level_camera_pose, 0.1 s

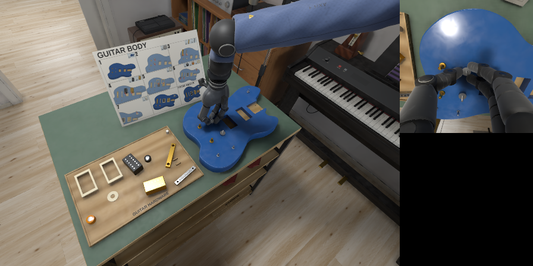R 83 634 540, 0 100 0, 77 0 63, 8, tips 0 -19 176, 15 11 178, -15 11 178. Base. Camera 699, 4 81 59, 100 -5 0
R521659385500600500577500563008t500500500i500500500m500500500 B500500500

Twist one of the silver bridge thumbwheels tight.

R521659385500600500592500539000t500504499i500496498m500498499
